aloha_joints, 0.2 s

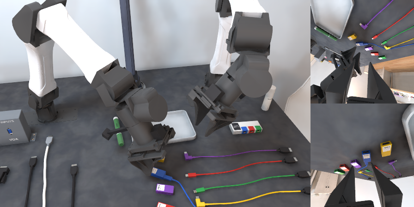R joints 45 18 104 26 85 -13, 362 10 46, 31 43 -85, -86 51 -5, 44. L joints 16 2 98 62 57 -42, 350 147 153, 9 -59 -80, 90 39 -18, 36. Camera 788 -53 615, -76 14 -64, 17 98 0
[0.275, 0.035, 1.711, 1.089, 0.993, -0.740, 0.48, 0.790, 0.314, 1.815, 0.460, 1.487, -0.233, 0.59]

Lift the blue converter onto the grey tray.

[0.269, 0.041, 1.711, 1.087, 0.981, -0.759, 0.48, 0.793, 0.314, 1.835, 0.432, 1.485, -0.229, 0.54]
